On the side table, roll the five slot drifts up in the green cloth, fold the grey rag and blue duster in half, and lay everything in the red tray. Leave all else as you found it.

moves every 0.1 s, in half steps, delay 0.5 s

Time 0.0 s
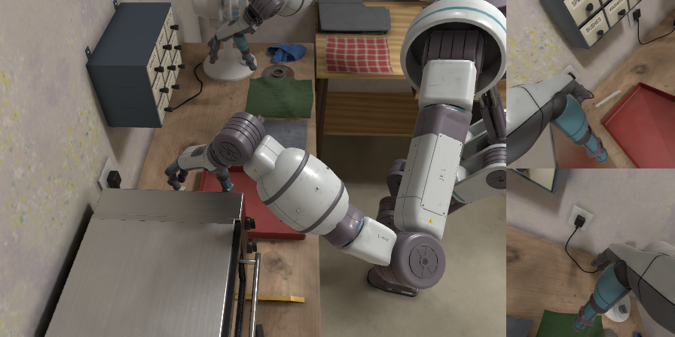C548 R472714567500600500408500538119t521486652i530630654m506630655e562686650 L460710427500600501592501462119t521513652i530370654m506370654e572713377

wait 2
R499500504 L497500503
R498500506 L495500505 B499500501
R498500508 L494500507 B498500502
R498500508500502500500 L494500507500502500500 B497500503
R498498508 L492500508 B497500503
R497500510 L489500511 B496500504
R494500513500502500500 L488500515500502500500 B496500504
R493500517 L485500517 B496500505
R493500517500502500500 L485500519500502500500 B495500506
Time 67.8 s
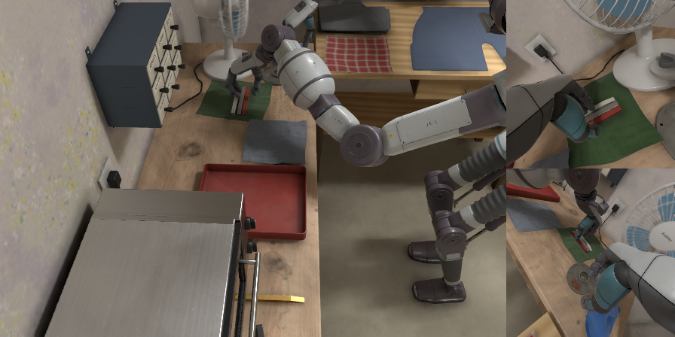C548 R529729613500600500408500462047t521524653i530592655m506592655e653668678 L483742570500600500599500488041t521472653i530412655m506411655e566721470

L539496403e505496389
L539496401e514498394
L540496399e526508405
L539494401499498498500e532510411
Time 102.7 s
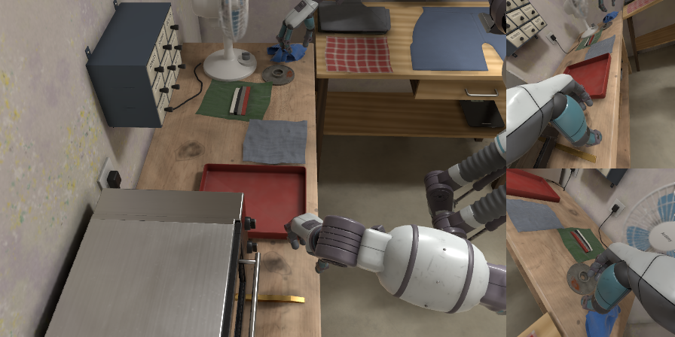C548 R529729613500600500408500462047t521524653i530592655m506592655e653668678 L520739392499600500544501410063t521483654i529401654m506401654e638691343

L467522493
L482512499
hold
L500500500
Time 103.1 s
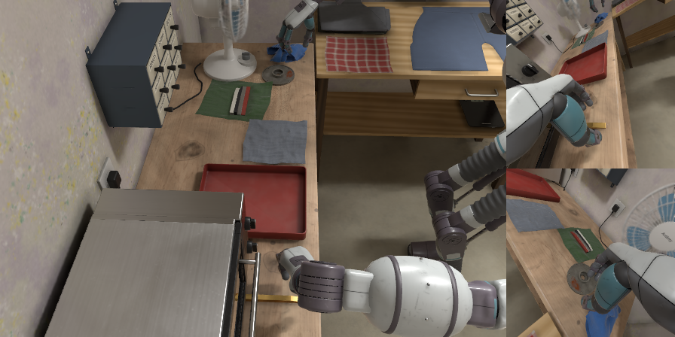C548 R529729612500600500408500462047t521524653i530592655m506592655e653668678 L512746377499600500536500407063t521483654i529401654m506401654e629698349

hold
Lt500498500i500502500m500502500
L495506503t500495500i500505500m500505500
L490512506502502501500
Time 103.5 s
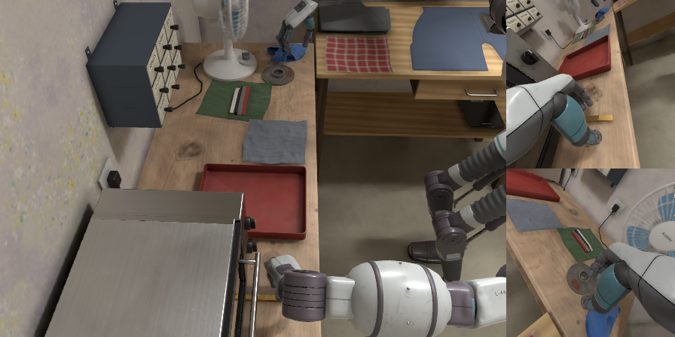C548 R529729613500600500408500462047t521524653i530592655m506592655e653668678 L507749376499600499536499407063t521483654i529401654m506401654e624700352

L490516508t500500499i501500500m500501500
L490514506t500496499i500503500m500501500
L495508503t500499500i500501500m500501500
Lt500498500i500502500
L500500500t500491499i500506499m500504499
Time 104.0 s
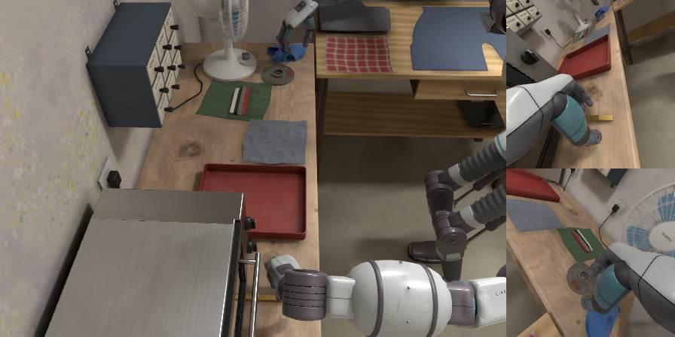C548 R529729613500600500408500462047t521524653i530592655m506592655e653668678 L507749377499600499536499407056t522480654i529404655m506404654e623701352

Lt500499500i500501500m500501500
Lt500494500i500504500m500502500
L500502500t500504501i500498501m500499501
L500504500i500498500
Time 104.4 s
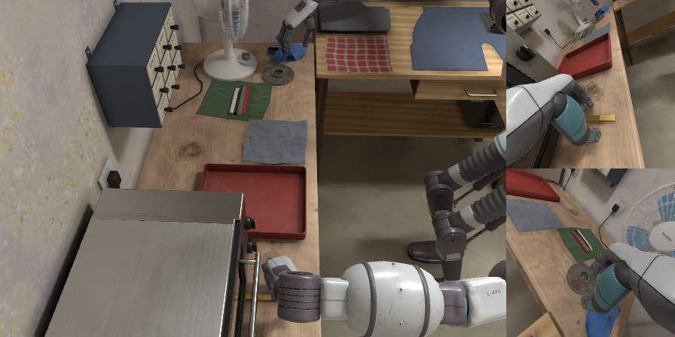C548 R529729613500600500408500462047t521524653i530592655m506592655e653668678 L505752378499600500535500406052t522478653i530406655m506406654e622703353

L500504500m500499500
L500504500
L500506500
L500506500
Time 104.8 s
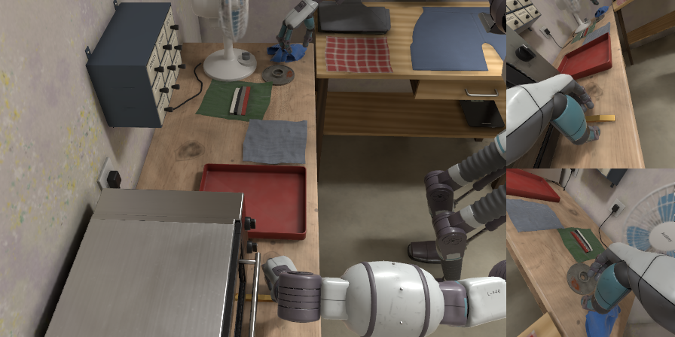C548 R529729613500600500408500462047t521524653i530592655m506592655e653668678 L505752378499600499535500406044t522473653i530410654m506408654e622703354

L500504500
L500504500
L500506500
L500506500
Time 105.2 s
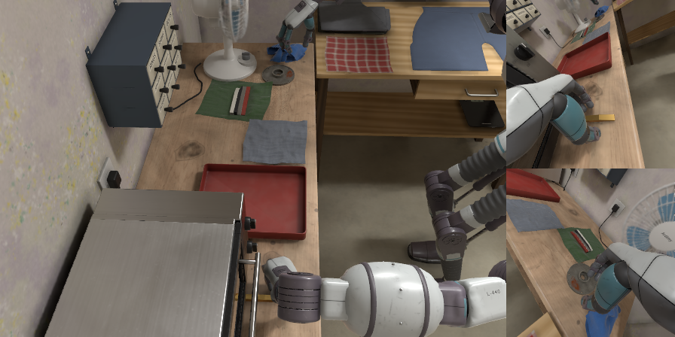C548 R529729613500600500408500462047t521524653i530592655m506592655e653668678 L505753378499600499535500406050t522477653i530407654m506407654e622703354

L500504500
L500504500
L500506500
L500500500
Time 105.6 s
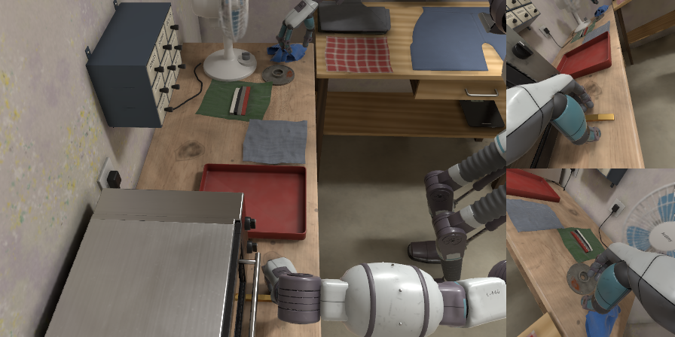C548 R529729613500600500408500462047t521524653i530592655m506592655e653668678 L505754378499600499535500407050t522477653i530407654m506407654e622703354

hold
hold
hold
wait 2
Lt500497500i500501500m500502500
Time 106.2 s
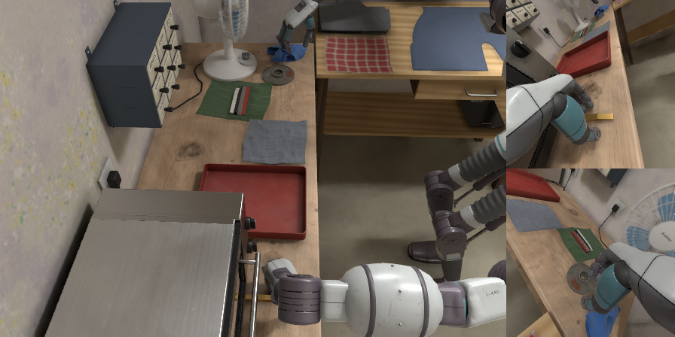C548 R529729613500600500408500462047t521524653i530592655m506592655e653668678 L505754378499600500535500407050t522477653i530407654m506407654e622704354

Lt500494500i500504500m500505500
Lt500494500
Lt500495500i500504500m500505500
Lt500496500i500504500m500505500
Lt500496500i500504500m500505500
Lt500496500i500504500m500505500
Lt500495500i500504500m500499500
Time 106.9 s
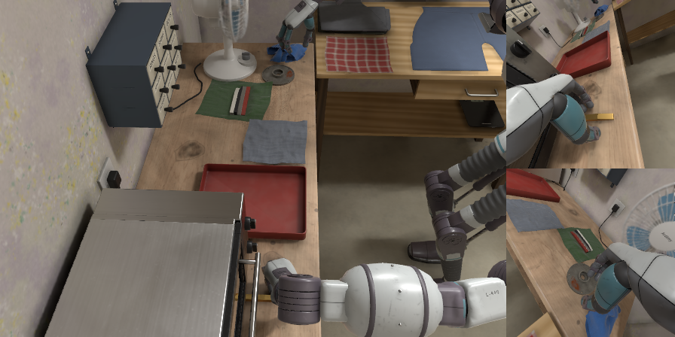C548 R529729613500600500408500462047t521524653i530592655m506592655e653668678 L505754378499600499535500407043t522473653i530409654m506410654e622704354

Lt500495500i500504500
Lt500495500i500504500
Lt500495500i500504500
Lt499495500i500504500
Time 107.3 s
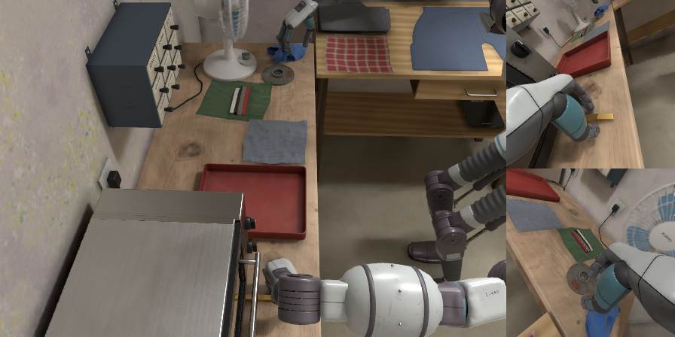C548 R529729613500600500408500462047t521524653i530592655m506592655e653668678 L505754378499600499535500406034t522469654i530414654m506416655e622704354

Lt499494499i500504500
Lt500494499i500504500
Lt500499500i500504500
Lt500501500i500504500
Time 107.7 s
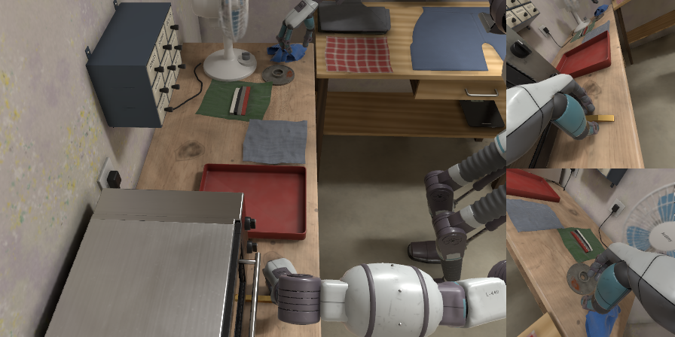C548 R529729613500600500408500462047t521524653i530592655m506592655e653668678 L505754378499600499535500406027t522463654i530419654m506414655e622704354

Li500505500
Li500505500
Lt501494498i500503498m500502499
Lt502487496i500506497m500504498
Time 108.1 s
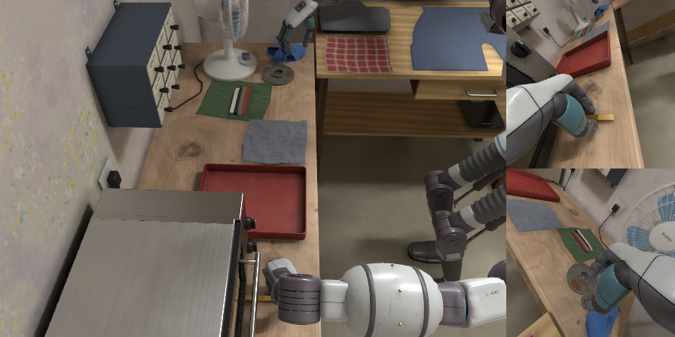C548 R529729613500600500408500462047t521524653i530592655m506592655e653668678 L505754378499600499535500407019t521458653i530424654m506414655e622704354

Lt502481494i500509496m500506498
Lt502484495
L500500500
Li499511496
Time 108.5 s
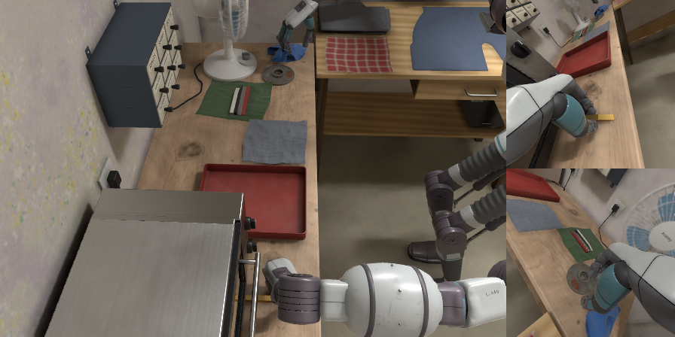C548 R529729613500600500408500462047t521524653i530592655m506592655e653668678 L505754378499600499535500406019t521460653i530428655m506414655e622704354

hold
hold
hold
hold
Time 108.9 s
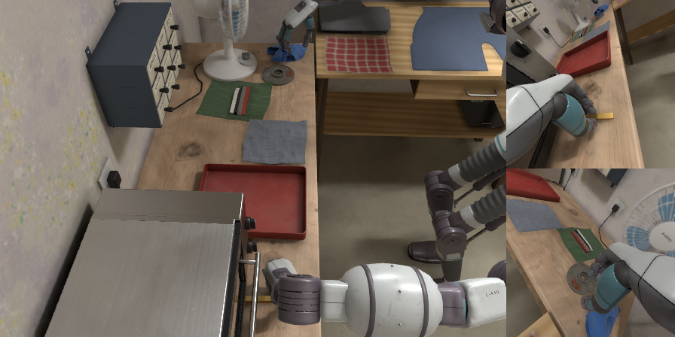C548 R529729613500600500408500462047t521524653i530592655m506592655e653668678 L505755378499600499535500406013t521455652i530428654m506417653e622704354

hold
hold
hold
hold
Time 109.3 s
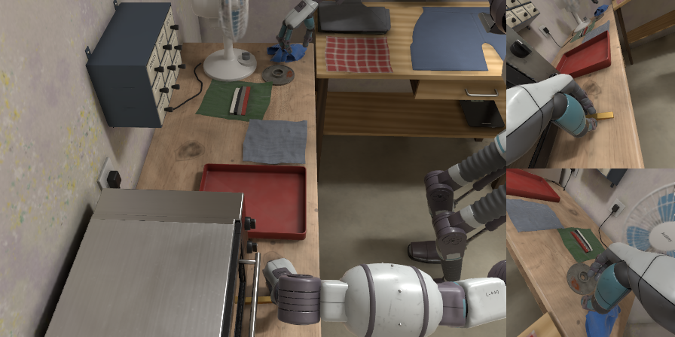C548 R529729613500600500408500462047t521524653i530592655m506592655e653668678 L505755378499600499535500406013t521455652i529427654m506418653e622704354

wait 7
Lt501487496
hold
hold
Lt502479492i500516494m500505498
Lt503475490i500518493m500506498
Lt503474490i500519492m500507498
hold
L502500499
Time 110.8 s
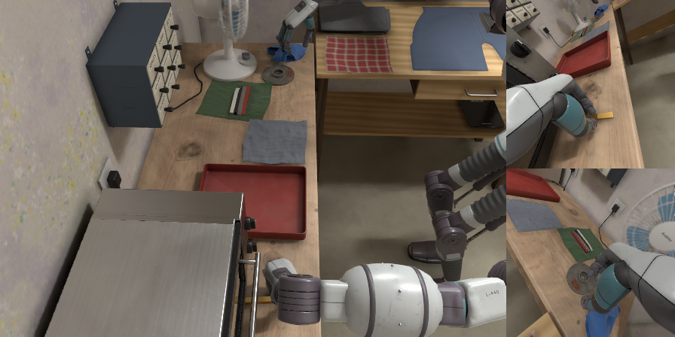C548 R529729613500600500408500462047t521524653i530592655m506592655e653668678 L505755378499600499535500406013t521455652i529428654m506418653e622704354

L506500500500498500500
L513500499500496500500
L517498498500496500500
L521494499500494500500
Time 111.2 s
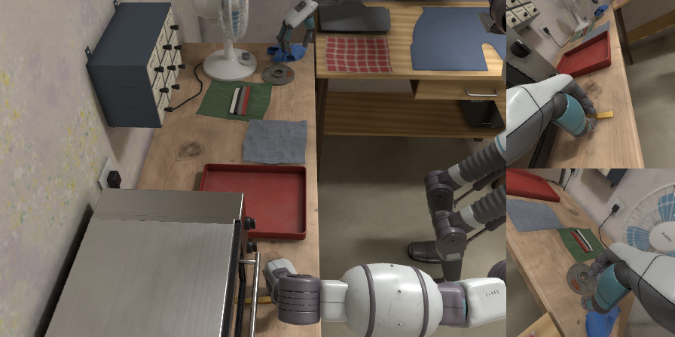C548 R529729613500600500408500462047t521524653i530592655m506592655e653668678 L505755378499600499535500406011t521454652i530428654m506419653e622704354

L522490502500494500500
L522486504500494500500
L520488503501492498500i500513495
L515478504501492498500
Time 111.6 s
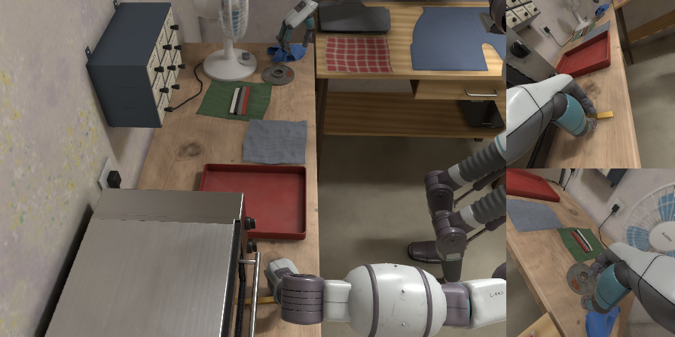C548 R529729613500600500408500462047t521524653i530592655m506592655e653668678 L507754378499600499537500407011t521454652i530428654m506419653e625703352

L515476504502492501500
L515476504502494501500t504481492m500503499
L515478506500494500500
L511482505500494500500
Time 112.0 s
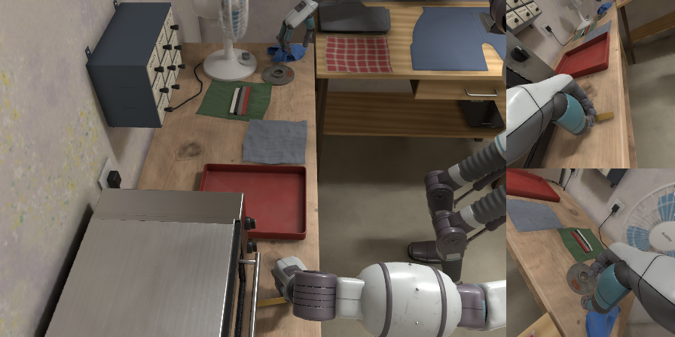C548 R529729613500600500408500462047t521524653i530592655m506592655e653668678 L511752378499600499541499409000t520447650i530433652m506422652e629701350

L507488504
L504494501
hold
hold
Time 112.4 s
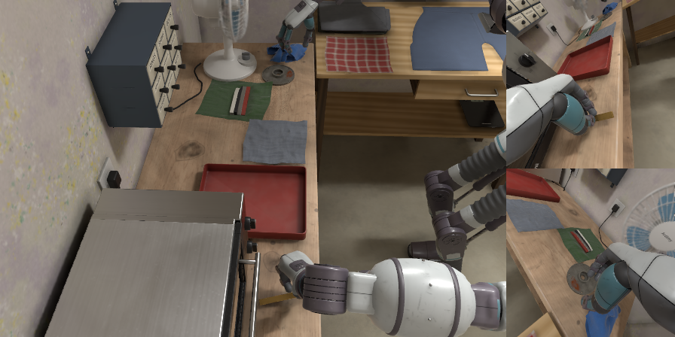C548 R529729613500600500408500462047t521524653i530592655m506592655e653668678 L515747379499600499547500412000t520447650i531434652m506423652e635696346

L500498500500498500500
hold
hold
L500500500
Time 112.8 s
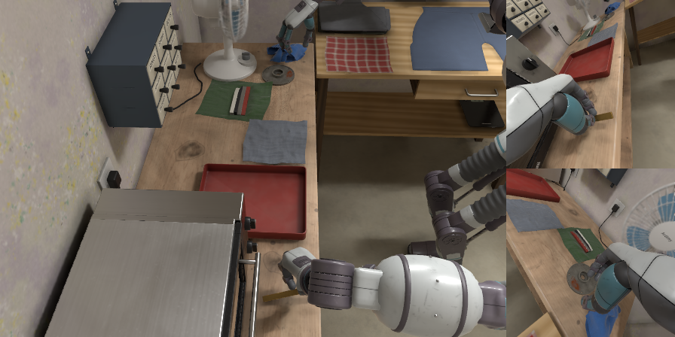C548 R529729613500600500408500462047t521524653i530592655m506592655e653668678 L516746379499600499548500412000t520447650i531434652m506425651e636694345

L500502500500496500500
L500506500500492500500
L501508502500490500500
L503512503500488500500
L501512502500486500500
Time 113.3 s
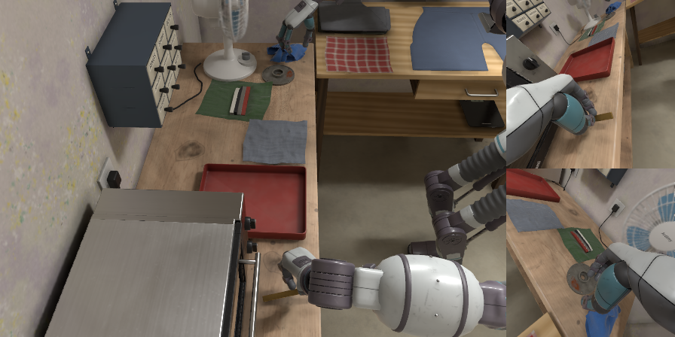C548 R529729613500600500408500462047t521524653i530592655m506592655e653668678 L516746379499600499549500413000t520447650i531434652m506425651e637694345

L501512502500486500500
L501512502500486500500
L499510502500484500500t506481492i498514494m500502500
L501510502500482500500
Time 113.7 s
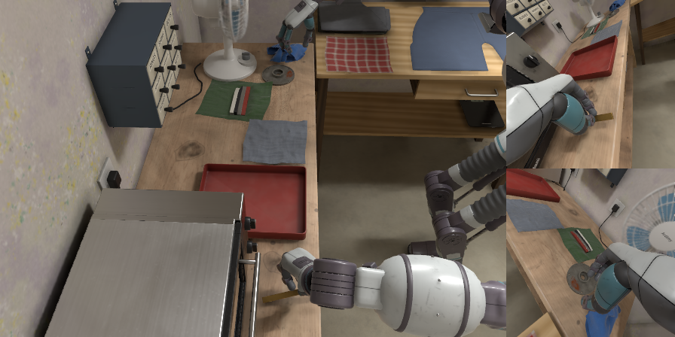C548 R529729613500600500408500462047t521524653i530592655m506592655e653668678 L516747379499600499554500416000t520447650i531434652m506425651e639693344

L501510502500482500500i499515494
L501510502502482501500t506482492
L501506502502486501500
L502506501
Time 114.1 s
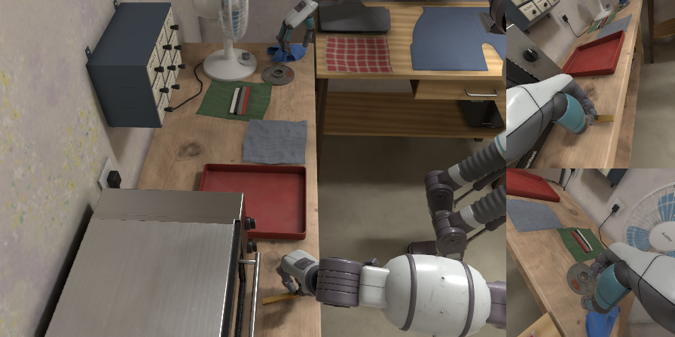C548 R529729612500600500408500462047t521524653i530592655m506592655e653668678 L516750380500600499562500422000t519445650i531433653m506426651e641692343

L500504500
L500504500
L500506500
L500500500
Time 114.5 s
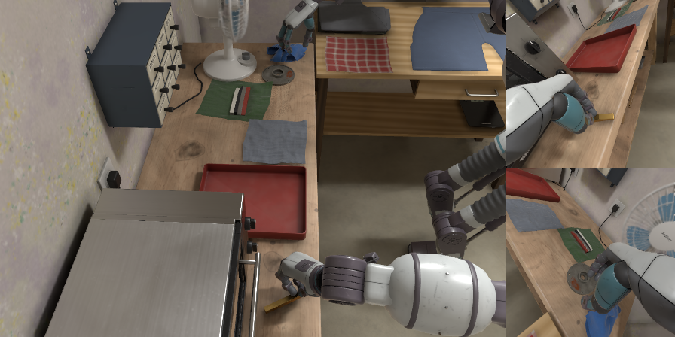C548 R529729613500600500408500462047t521524653i530592655m506592655e653668678 L517752380500600500572500431000t519443649i531433653m506427651e644691342

hold
hold
hold
hold
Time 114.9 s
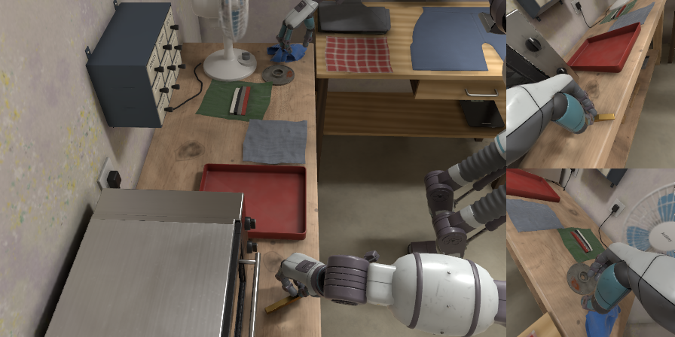C548 R529729613500600500408500462047t521524653i530592655m506592655e653668678 L517752380499600500573500432000t519443650i531433653m506427651e644691342

hold
L500496500t505483492i498514494
L498494499500502500500t504495497i499505497m500496501
L495490496501506498500t503514502i500490500m500490503
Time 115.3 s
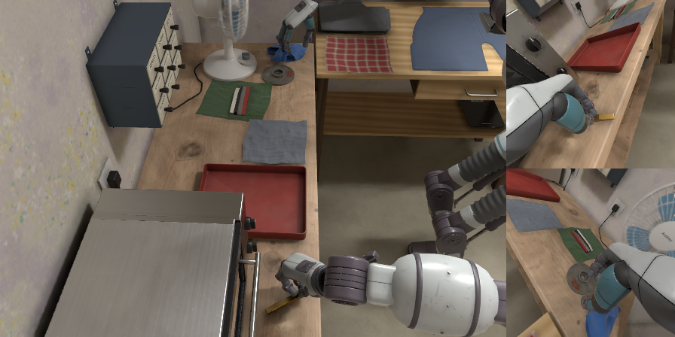C548 R529729613500600500408500462047t521524653i530592655m506592655e653668678 L517752380500600500573500432000t519444650i531433653m506427651e644691342

L493492496501510498500t503526504i500485501m500487503
L491496495498514499500t502525504i500482502m500490502
L489500495498518499500i500488502
L487498494500518500500
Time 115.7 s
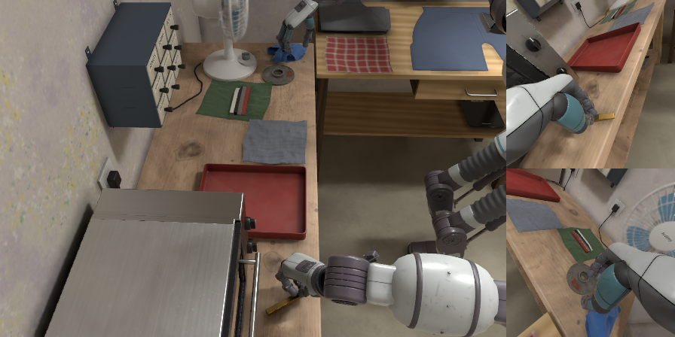C548 R529729613500600500408500462047t521524653i530592655m506592655e653668678 L517752380500600500573500432000t519443650i530433653m506427651e644690342

L489498495500518500500i500498500
L489500495500518500500
L489500495500518500500
L487502494501516498500
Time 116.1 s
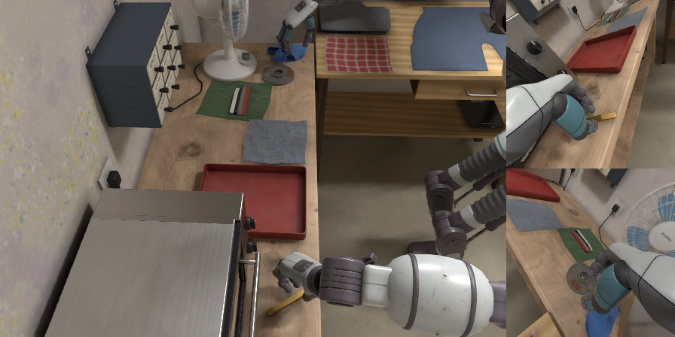C548 R529729613500600500408500462047t521524653i530592655m506592655e653668678 L515751379500600500567500426032t522468653i530417654m506414654e640694344

L486504492499516498500
L487504494498512499500
L493504496500508500500
L496500499500504500500
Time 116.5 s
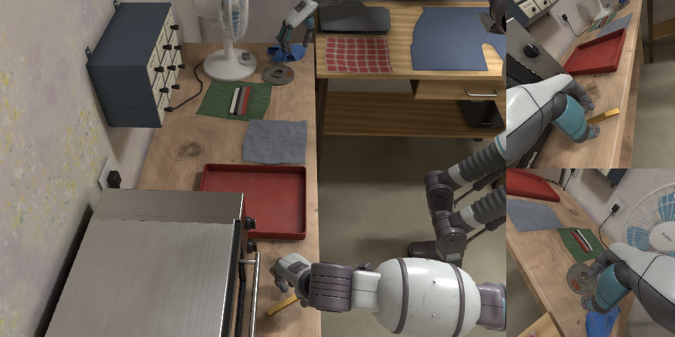C548 R529729613500600500408500462047t521524653i530592655m506592655e653668678 L512750378500600500556500417037t522471653i530414654m506413654e635698347

hold
L500500500
hold
hold
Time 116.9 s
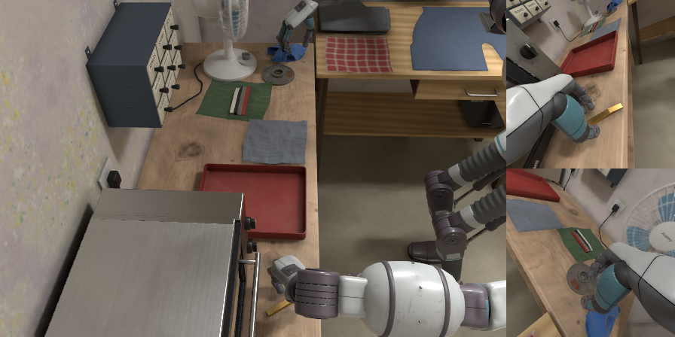C548 R529729613500600500408500462047t521524653i530592655m506592655e653668678 L510751377500600499547499412038t522471653i530413654m506413654e629700350

L500502500
L500504500
L500504500
L500504500
L500506500
L500506500
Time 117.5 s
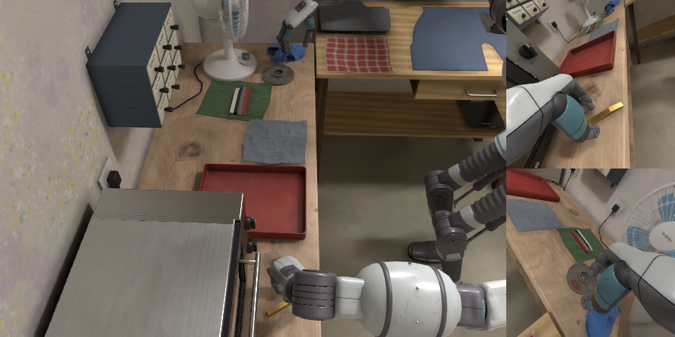C548 R529729613500600500408500462047t521524653i530592655m506592655e653668678 L509751377501600499546499411038t522471653i530413654m506413654e629701350

L500504500
L500504500
L500504500
L500506500
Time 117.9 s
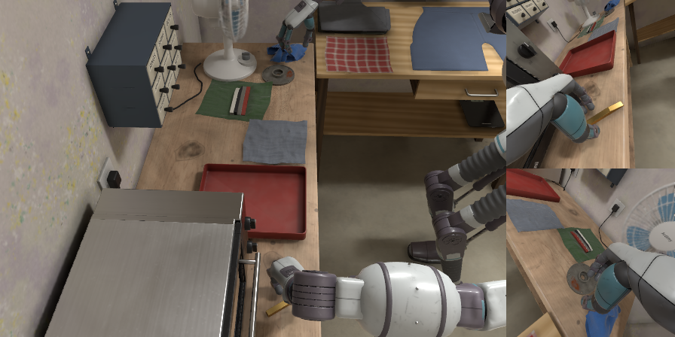C548 R529729613500600500408500462047t521524653i530592655m506592655e653668678 L509752377501600499546499411038t522471653i530413654m506413654e629701350

hold
L500504500
L501504498
L500506500
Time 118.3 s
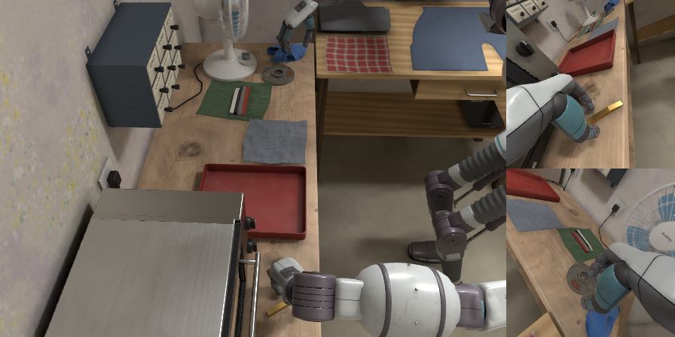C548 R529729613500600500408500462047t521524653i530592655m506592655e653668678 L509753377501600499546499411038t522471653i530413654m506413654e629701350

L500506500
L500500500
hold
hold
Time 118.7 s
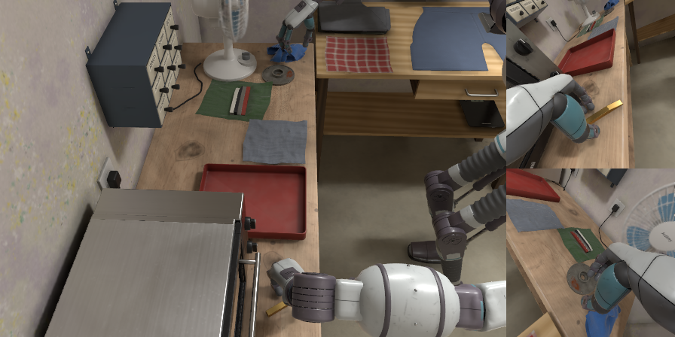C548 R529729613500600500408500462047t521524653i530592655m506592655e653668678 L509754377501600499546499411038t522471653i530413654m506413654e629702350

hold
hold
hold
Lt500496500i500502500m500502500
Lt500494500i500504500m500504500
